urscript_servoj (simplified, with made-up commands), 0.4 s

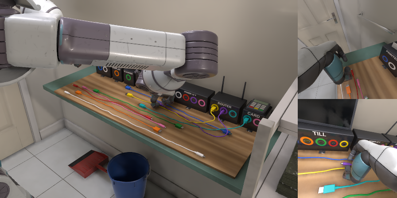R joints 88 41 -118 100 -155 53 -57, 707 -151 12, 12 25 -96, 92 -40 1, 10, tips 24 37 132, 26 80 134, 9 55 92. L joints 108 49 -129 121 -123 96 -2, 557 331 148, 28 4 -96, 9 -100 -2, 11, tips 24 -36 133, 26 -81 135, 8 -54 93. Torso joints 558. Base. Camera -223 -839 730, 66 55 -51, 64 -77 0
right: servoj([1.5414, 0.7118, -2.0530, 1.7412, -2.7131, 0.9294, -0.9884])
right: rq_move(233)
right: set_thumb([0.024, 0.037, 0.132])
right: set_index([0.026, 0.080, 0.134])
right: set_middle([0.009, 0.055, 0.092])
left: servoj([1.8891, 0.8633, -2.2443, 2.1201, -2.1393, 1.6768, -0.0306])
left: rq_move(231)
left: set_thumb([0.024, -0.036, 0.133])
left: set_index([0.026, -0.081, 0.135])
left: set_middle([0.008, -0.054, 0.093])
set_torso([0.558])
set_base([0.000, 0.000, 0.0000])

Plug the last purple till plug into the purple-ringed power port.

right: servoj([1.5365, 0.7064, -2.0526, 1.7313, -2.7158, 0.9236, -0.9862])
right: rq_move(255)
right: set_thumb([0.026, 0.052, 0.126])
right: set_index([0.029, 0.063, 0.127])
right: set_middle([0.009, 0.055, 0.089])
left: servoj([1.8952, 0.8646, -2.2416, 2.1199, -2.1377, 1.6782, -0.0338])
set_torso([0.557])
set_base([0.000, 0.000, 0.0001])
